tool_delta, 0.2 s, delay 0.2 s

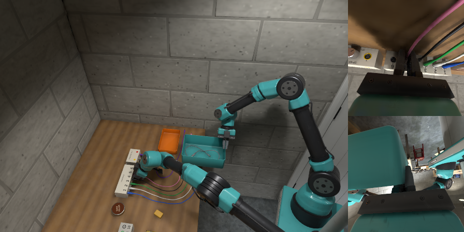R 267 1081 893, -10 77 -63, 99 1 -15, 3. L -234 1175 773, -50 87 7, -15 0 -99, 10. Camera 2021, -2 68 73, 100 2 0

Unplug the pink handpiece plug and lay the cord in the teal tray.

R500500499501500499498 L510500471503497502490
